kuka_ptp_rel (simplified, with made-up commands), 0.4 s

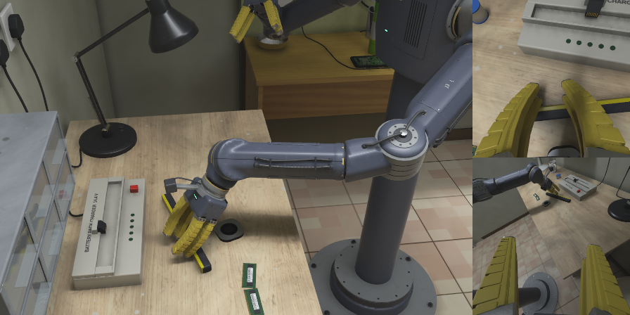R joints 21 48 6 142 -125 98 -4, 443 -236 264, 49 69 -54, 62 -71 -34, 110. L joints 69 24 -73 59 -149 67 20, 876 230 29, 58 -2 -82, -2 -100 0, 39. Camera 1093 1008 860, -34 -73 -60, -90 43 0

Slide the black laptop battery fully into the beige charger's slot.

L: PTP_REL {A1 0.24, A2 2.36, A3 -2.54, A4 5.42, A5 -1.81, A6 1.68, A7 5.47}
L: GRIP(37.4)
